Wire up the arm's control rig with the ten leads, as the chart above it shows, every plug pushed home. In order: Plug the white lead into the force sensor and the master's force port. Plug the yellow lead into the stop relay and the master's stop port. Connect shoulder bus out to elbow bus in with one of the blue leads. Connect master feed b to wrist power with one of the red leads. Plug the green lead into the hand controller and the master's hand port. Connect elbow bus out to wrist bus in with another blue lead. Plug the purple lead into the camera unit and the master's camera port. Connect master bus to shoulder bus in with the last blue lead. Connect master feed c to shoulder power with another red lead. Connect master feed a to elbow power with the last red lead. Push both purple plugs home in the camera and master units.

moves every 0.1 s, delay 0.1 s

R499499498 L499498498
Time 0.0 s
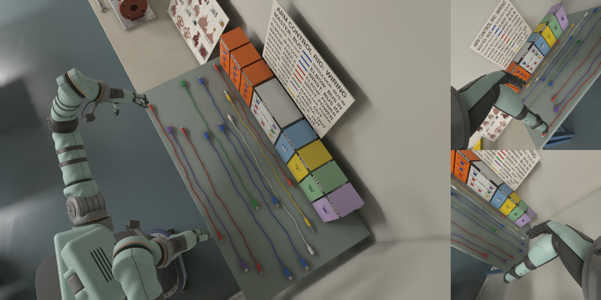C571 R482703254500600500595500531081t513490603i518589604m503590605e477688180 L430719357500600500405500468081t513510603i518411604m503410605e366735352

B500504502
B498515508
B497529516
B496541522
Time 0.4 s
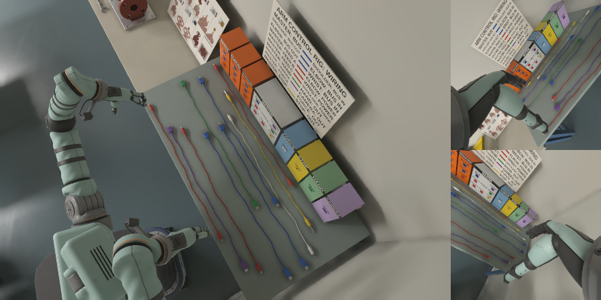C571 R481703258499600501594501533081t513490603i518589604m503590605e476688183 L427718360500600501406500467081t513510603i518411604m503410605e364735355

B494551527
B493557531
B493558532
B493556531
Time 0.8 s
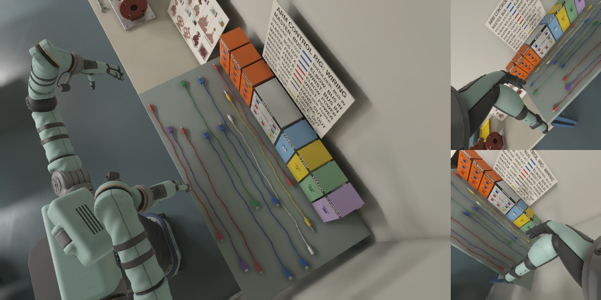C571 R466703289500600500591500541081t513490603i518589604m503590605e469688210 L403719386500600500409500459081t513510603i518411604m503410605e344735371

R501498495 B493550528
B495541522
B497529515
B499514508
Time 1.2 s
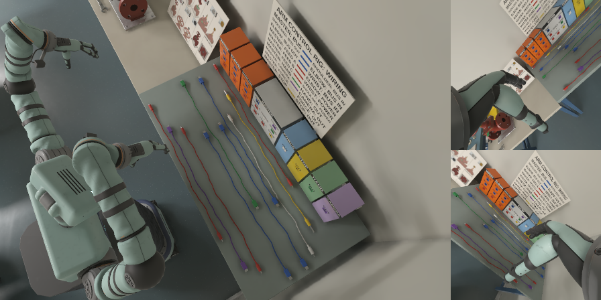C571 R450703315500600499588500548081t513490603i518589604m503590605e459688239 L379719406500600499413500451081t513510603i518411604m503410605e319735389

hold
hold
hold
hold
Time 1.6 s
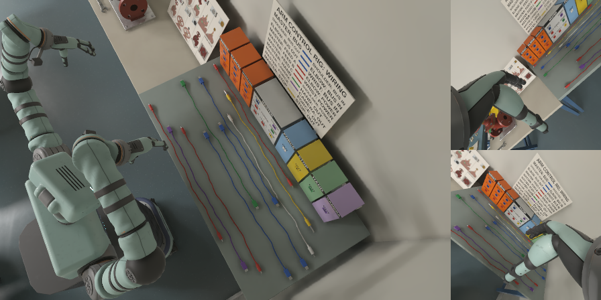C571 R451703314499600500587501549081t513490603i518589604m503590605e459688240 L380718405500600500413500451081t513510603i518411604m503410605e318735389

hold
hold
hold
hold
